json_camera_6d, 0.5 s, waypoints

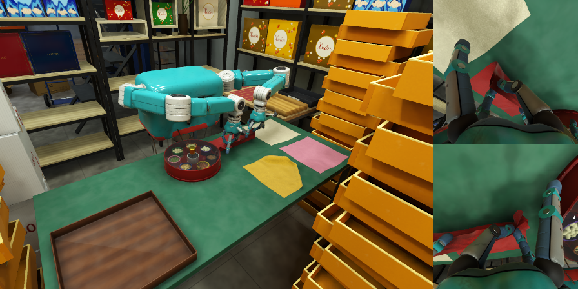R 75 -3 1150, -4 85 52, -95 -19 24, 0, tips 0 11 116, 82 0 119, 0 23 121, -79 0 121. L 208 -70 1248, -6 83 56, 71 43 -56, 0, tips 0 -11 117, 76 0 122, 0 -24 121, -75 0 122. Base. Camera 648, 4 -85 -52
{"right": {"position": [0.075, -0.003, 1.150], "rotation": [-0.309, 0.482, -0.820, -0.950, -0.194, 0.244], "gripper": 0.000, "thumb": [0.000, 0.011, 0.116], "index": [0.082, 0.000, 0.119], "middle": [0.000, 0.023, 0.121], "ring": [-0.079, 0.000, 0.121]}, "left": {"position": [0.208, -0.070, 1.248], "rotation": [0.699, -0.360, 0.617, 0.712, 0.429, -0.556], "gripper": 0.000, "thumb": [0.000, -0.011, 0.117], "index": [0.076, 0.000, 0.122], "middle": [0.000, -0.024, 0.121], "ring": [-0.075, 0.000, 0.122]}, "base": [0.000, 0.000, 0.000]}

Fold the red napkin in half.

{"right": {"position": [0.090, 0.027, 1.143], "rotation": [-0.309, 0.481, -0.820, -0.950, -0.193, 0.245], "gripper": 0.000, "thumb": [0.000, 0.025, 0.103], "index": [0.084, 0.000, 0.117], "middle": [0.000, -0.006, 0.103], "ring": [-0.079, 0.000, 0.121]}, "left": {"position": [0.226, -0.039, 1.238], "rotation": [0.700, -0.364, 0.615, 0.712, 0.416, -0.565], "gripper": 0.000, "thumb": [0.000, -0.026, 0.103], "index": [0.076, 0.000, 0.122], "middle": [0.000, 0.006, 0.103], "ring": [-0.076, 0.000, 0.122]}, "base": [0.000, 0.000, 0.000]}
